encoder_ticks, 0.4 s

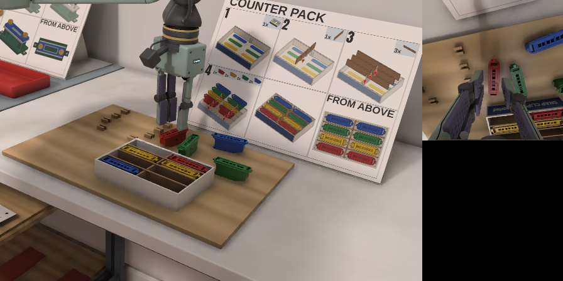R joints -35 106 87 88 -106 -94 -38, 768 -99 885, -1 0 -100, -27 -96 0, 29. Torso joints 582. Camera 44 -477 1236, 83 34 -43, 42 -90 10
1650,3251,3037,3047,844,980,1612,29,582

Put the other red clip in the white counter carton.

1649,3240,3044,3056,856,991,1610,29,582
